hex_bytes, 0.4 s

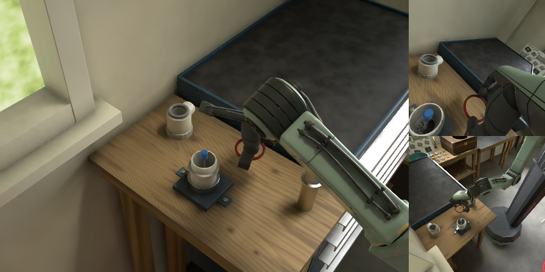R 99 638 602, -13 99 6, 35 -1 94, 31, tips 21 21 133, 22 91 132, 8 53 79, -14 50 71. Camera 723, 1 71 71, 100 -2 0

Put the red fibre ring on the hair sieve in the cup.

B265A767280C8047A1DB88008008008008008008008008007FF80E7E5
